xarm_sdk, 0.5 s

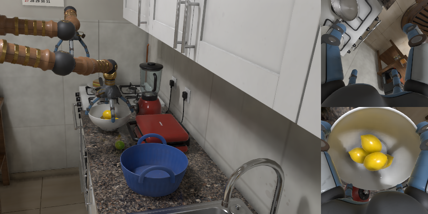R 770 169 106, 0 0 -100, 0 100 0, 195, tips 0 -132 163, 131 0 166, 0 133 165, -132 0 165. L 580 668 342, 0 0 -100, 0 -100 0, 195, tips 0 110 179, 110 0 179, 0 -110 179, -110 0 179. Camera 512 -1567 831, 29 89 -36, 96 -29 7
right.set_servo_cartesian([770.3, 169.1, 106.2, 180.0, 0.2, 179.9])
right.set_gripper_position(850)
right.move_thumb(0.0, -131.9, 162.5)
right.move_index(130.5, -0.2, 165.8)
right.move_middle(-0.2, 132.6, 164.8)
right.move_ring(-131.8, -0.5, 165.0)
left.set_servo_cartesian([579.9, 667.9, 342.1, 180.0, 0.2, 0.0])
left.set_gripper_position(850)
left.move_thumb(0.0, 109.7, 178.9)
left.move_index(109.7, 0.0, 178.9)
left.move_middle(0.0, -109.8, 178.8)
left.move_ring(-109.8, 0.0, 178.8)

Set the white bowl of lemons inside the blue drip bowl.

right.set_servo_cartesian([769.5, 159.8, 228.8, 180.0, 0.0, 182.1])
right.move_thumb(0.0, -103.6, 173.6)
right.move_index(82.8, 0.2, 181.2)
right.move_middle(0.1, 82.0, 181.5)
right.move_ring(-82.1, 0.3, 181.5)
left.set_servo_cartesian([577.3, 668.0, 343.1, 180.0, 0.1, 0.0])
